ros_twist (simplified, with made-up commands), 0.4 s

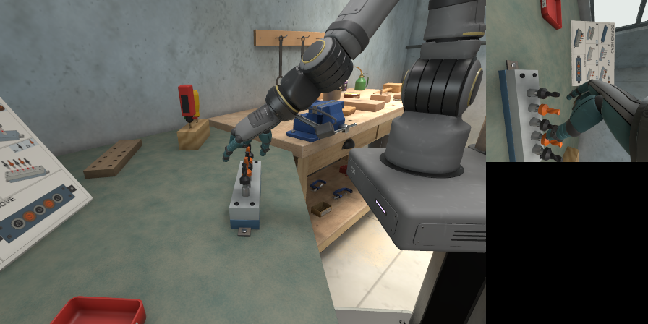R 430 58 985, 22 -50 -83, 91 40 0, 45, tips 13 0 105, 13 80 105, 5 36 62. Base. Camera 387 516 1167, 10 -91 -39, -100 -9 -4

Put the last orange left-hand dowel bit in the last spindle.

twist: {linear: {x: -0.068, y: -0.062, z: 0.143}, angular: {x: 0.64, y: 0.12, z: -0.44}}
gripper: {position: 0.048}
thumb: {thumb_x: 0.000, thumb_y: 0.000, thumb_z: 0.000}
index: {index_x: 0.000, index_y: 0.000, index_z: 0.000}
middle: {middle_x: 0.000, middle_y: 0.000, middle_z: 0.000}
cmd_vel: {linear: {x: 0.000, y: 0.000}, angular: {z: 0.000}}
